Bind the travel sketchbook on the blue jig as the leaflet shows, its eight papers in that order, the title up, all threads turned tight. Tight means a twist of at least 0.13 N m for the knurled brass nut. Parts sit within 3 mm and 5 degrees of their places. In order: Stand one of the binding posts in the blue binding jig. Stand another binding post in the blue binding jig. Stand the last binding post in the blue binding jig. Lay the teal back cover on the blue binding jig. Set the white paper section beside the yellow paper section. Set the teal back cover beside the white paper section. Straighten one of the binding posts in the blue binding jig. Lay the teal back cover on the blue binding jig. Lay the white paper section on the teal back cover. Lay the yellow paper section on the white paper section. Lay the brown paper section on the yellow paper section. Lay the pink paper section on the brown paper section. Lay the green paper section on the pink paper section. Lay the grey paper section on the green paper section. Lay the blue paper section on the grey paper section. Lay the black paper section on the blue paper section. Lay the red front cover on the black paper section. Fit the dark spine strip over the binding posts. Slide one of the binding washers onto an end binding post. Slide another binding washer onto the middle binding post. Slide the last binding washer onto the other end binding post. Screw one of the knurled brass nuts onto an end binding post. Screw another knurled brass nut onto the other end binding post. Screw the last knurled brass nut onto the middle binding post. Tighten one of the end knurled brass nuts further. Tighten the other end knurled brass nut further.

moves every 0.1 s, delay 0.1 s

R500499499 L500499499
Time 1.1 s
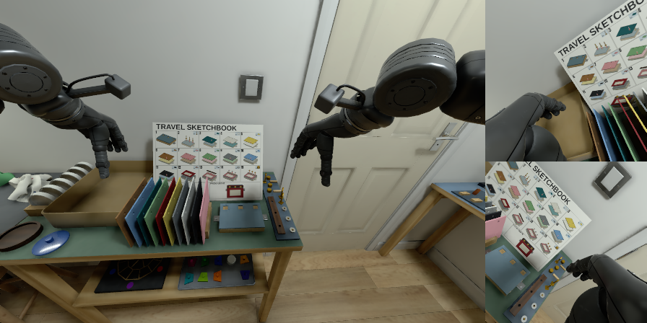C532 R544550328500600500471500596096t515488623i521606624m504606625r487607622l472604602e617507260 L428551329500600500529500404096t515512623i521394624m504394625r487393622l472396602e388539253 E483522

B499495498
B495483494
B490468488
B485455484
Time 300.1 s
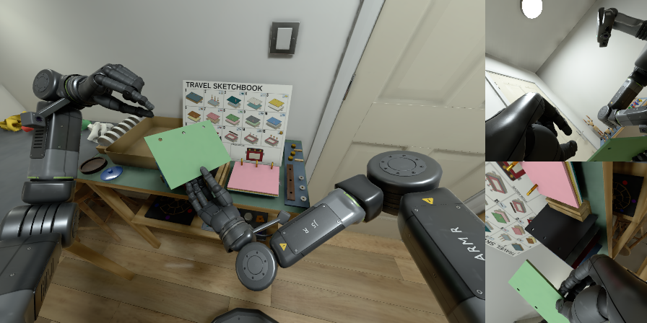C543 R478568313453436561465577554000t516539624i521554625m504551625r488548622l472550609e575558296 L451536329585552493452583529001t515465624i516441625m507457573r490459566l478460558e399578285 E504533

R508496493490517493500t500518493 L504503503503498506500l501500501
R508496493490517493500 L508507505505496511500
R507496493490517493500 L511510508507494515500
R507496493490517493500 L513512509507493517500
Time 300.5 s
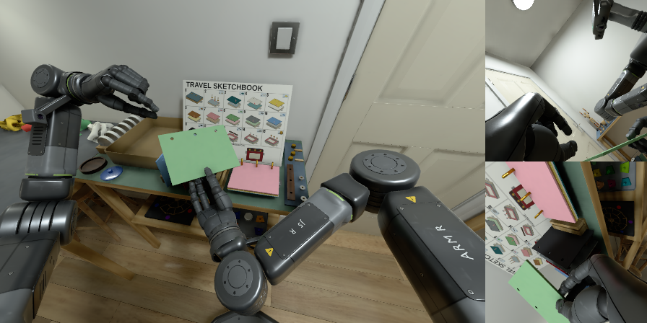C543 R482568312463450578485586548000t515539624i521554625m504551625r488548622l472550609e567558297 L452538331580560498444577530001t515465624i516441625m507457574r490460566l479460559e399577285 E504533

R506496494490517493500e469489502 L513512510508492518500
R506496494489517493500e465452500 L513514510508492519500
R506495494490517493500e462425495 L513513509509493518500
R507494494490517493500e466428489 L513513509508493518500
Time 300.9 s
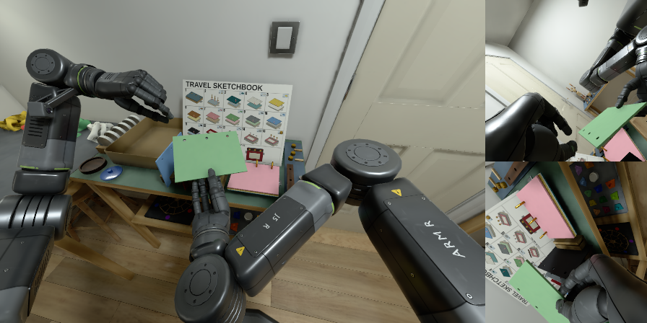C543 R484568310477464590503593537000t515539624i521554625m504551625r488548622l472550609e555552298 L456544336563577511424558531001t515465624i516441625m507457574r490460566l479460560e399573286 E504533

R508496494490518493500e470447486 L514514509508493518500
R508496495489517493500e477461486 L515513510508493518500
R508497495489517493500e478469486 L515514510509493518500
R507497495489517493500e481474487 L514514510509493518500e502495502
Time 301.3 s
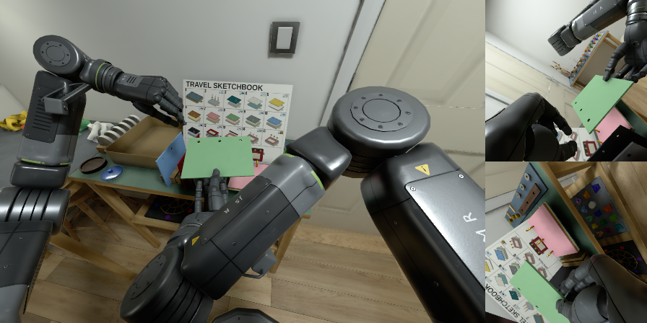C543 R488567309495478597519596523000t515539624i521554625m504551625r488548622l472550609e543529293 L461550341542587525411535528001t515465624i516441625m507457574r490460566l479460560e399569288 E504533

R506497494490517493500e482480488 L514516509508493518500e502491503
R506496495490517493500e483483488 L514517510508493517500
R508498495489517493500e487486490 L513527508507493516500
R510502497488516494500e491491493 L511536507506495513500
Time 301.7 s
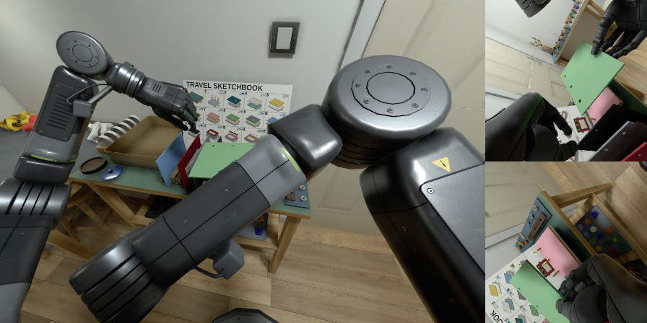C543 R491566307516490598531595504000t515539624i521554625m504551625r488548622l472550609e537520288 L465557345518591537403510522001t515465624i516441625m507457574r490460566l479460560e400565289 E504533

R515510499487513498500e503500501 L507537504504497508500
R520521502486510503500 L503530501
R526532505487504510500 L501518499
R527537507490498514500t499518493e544526519 L501507499
